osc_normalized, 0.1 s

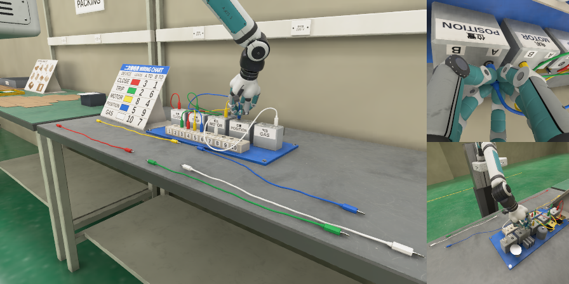R 779 -155 121, 32 40 -86, 53 68 51, 5, tips 0 -15 140, 9 -5 147, 6 5 145, -4 7 142, -13 -2 146. Camera -80 -672 302, 77 57 -29, 59 -80 2

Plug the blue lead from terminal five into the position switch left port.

[0.002, 0.003, -0.021, 0.017, -0.009, 0.001, 0.82, 0.000, 0.000, 0.000, 0.000, 0.000, 0.000, 0.000, 0.000, 0.000, 0.000, 0.000, 0.000, 0.000, 0.000, 0.000]
